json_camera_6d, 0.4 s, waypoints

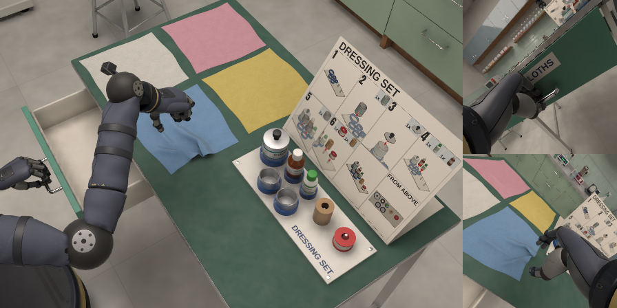R -145 -81 1190, 0 58 81, 76 -53 38, 50, tips 16 15 125, 24 80 126, 6 79 125, -10 40 66, -21 39 59. L -534 78 1407, 47 22 85, -69 69 20, 0, tips 15 -38 124, 19 -51 125, 4 -51 125, -12 -54 121, -28 -52 109. Base. Camera 1895, 0 -58 -82
{"right": {"position": [-0.145, -0.081, 1.190], "rotation": [-0.655, -0.615, 0.439, 0.756, -0.534, 0.379], "gripper": 0.050, "thumb": [0.016, 0.015, 0.125], "index": [0.024, 0.080, 0.126], "middle": [0.006, 0.079, 0.125], "ring": [-0.010, 0.040, 0.066], "little": [-0.021, 0.039, 0.059]}, "left": {"position": [-0.534, 0.078, 1.407], "rotation": [0.544, 0.688, -0.480, -0.694, 0.691, 0.204], "gripper": 0.000, "thumb": [0.015, -0.038, 0.124], "index": [0.019, -0.051, 0.125], "middle": [0.004, -0.051, 0.125], "ring": [-0.012, -0.054, 0.121], "little": [-0.028, -0.052, 0.109]}, "base": [0.000, 0.000, 0.000]}

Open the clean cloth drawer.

{"right": {"position": [-0.145, -0.081, 1.189], "rotation": [-0.655, -0.615, 0.439, 0.756, -0.534, 0.379], "gripper": 0.050, "thumb": [0.015, 0.015, 0.125], "index": [0.024, 0.080, 0.126], "middle": [0.006, 0.079, 0.126], "ring": [-0.010, 0.040, 0.065], "little": [-0.021, 0.039, 0.059]}, "left": {"position": [-0.538, 0.079, 1.402], "rotation": [0.547, 0.684, -0.484, -0.691, 0.695, 0.201], "gripper": 0.000, "thumb": [0.018, -0.066, 0.111], "index": [0.020, -0.036, 0.118], "middle": [0.004, -0.046, 0.122], "ring": [-0.012, -0.051, 0.120], "little": [-0.027, -0.049, 0.108]}, "base": [0.000, 0.000, -0.001]}
